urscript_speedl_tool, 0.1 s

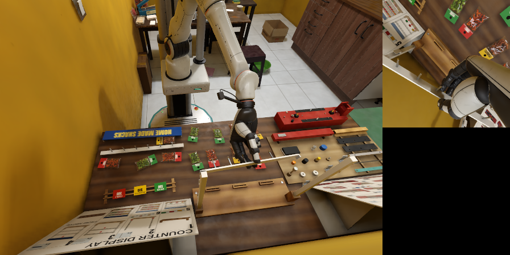R 217 540 271, 24 4 -97, -18 98 0, 15, tips 21 49 176, 33 85 178, 8 85 178, -14 61 80, -31 59 72. Base. Camera 743, 1 79 61, 100 -1 0

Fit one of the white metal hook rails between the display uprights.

speedl(in_tool([0.037, 0.019, 0.128, 0.06, 0.37, 0.56]), a=5)
rq_move(254)
set_thumb([0.000, 0.000, 0.000])
set_index([0.000, 0.000, 0.000])
set_middle([0.000, 0.000, 0.000])
set_ring([0.000, 0.000, 0.000])
set_little([0.000, 0.000, 0.000])
set_base([0.000, 0.000, 0.00])
